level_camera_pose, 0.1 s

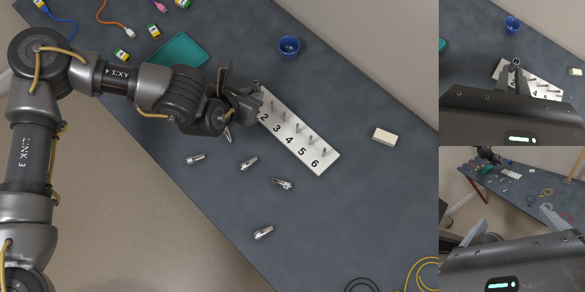R 40 715 -290, 0 50 86, 100 -5 3, 110. L -35 944 467, 44 71 55, 84 -10 -54, 15. Camera 1038, -11 93 34, 99 12 0
R510679177500550586600495503110 L491736367544571555584490446015

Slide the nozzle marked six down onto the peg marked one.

L492737370540568561584499446009
